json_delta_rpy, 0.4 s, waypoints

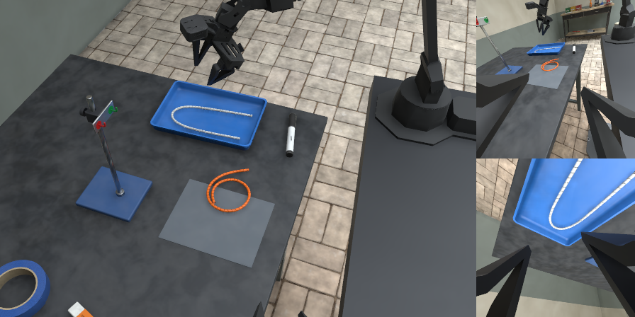R 583 -316 979, 43 18 -89, -70 69 -19, 64. L 285 219 1014, 36 -89 -28, -88 -22 -42, 66. Camera 281 474 1657, 17 -62 -76, -96 -27 1

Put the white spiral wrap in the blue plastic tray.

{"right": {"position": {"x": -20.8, "y": -5.4, "z": 37.0}, "rotation": {"roll": -0.1, "pitch": 0.7, "yaw": 0.4}}, "left": {"position": {"x": 0.2, "y": 0.1, "z": 0.0}, "rotation": {"roll": 0.0, "pitch": -0.1, "yaw": 0.1}}}
